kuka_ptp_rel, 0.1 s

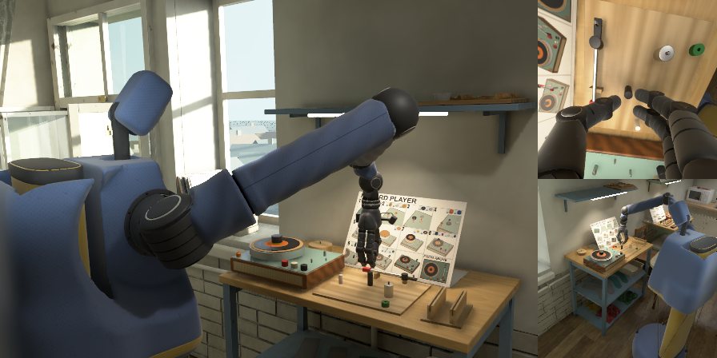R joints 119 24 -125 95 -66 24 -43, 827 -139 99, 0 0 -100, -94 -34 0, 20, tips 0 -22 177, 15 21 179, -15 21 178. Torso joints 604. Base. Camera -401 -1168 623, 61 78 -15, 78 -62 -3

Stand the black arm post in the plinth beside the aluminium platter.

PTP_REL {A1 -0.29, A2 -0.01, A3 -0.01, A4 0.03, A5 0.16, A6 -0.28, A7 0.09}
GRIP(19.7)
